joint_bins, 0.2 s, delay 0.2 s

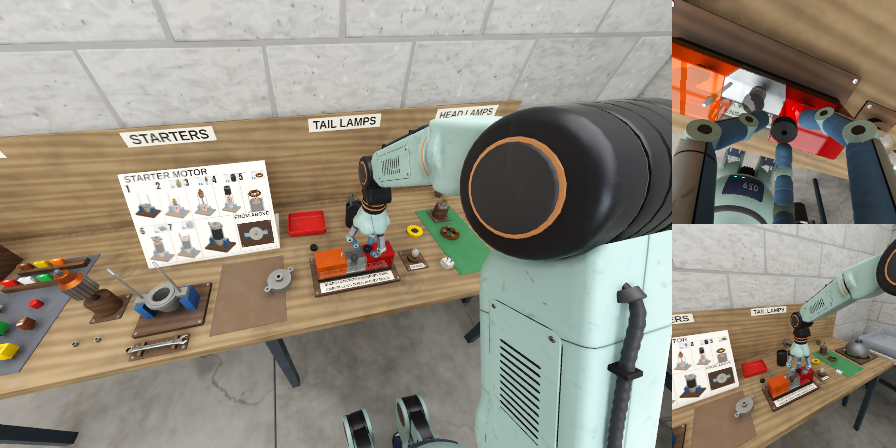R joints -1 15 99 0 56 100, 464 7 108, -1 0 -100, -16 -99 0, 34, tips 0 -25 146, 22 12 147, -22 12 146. Torso joints 160. Base. Camera 61 192 615, 71 -16 -69, -22 -98 0

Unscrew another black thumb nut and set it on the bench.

128 128 128 129 128 191 39 128 130 128 127 127 127 130 127 128 128 128 128 128
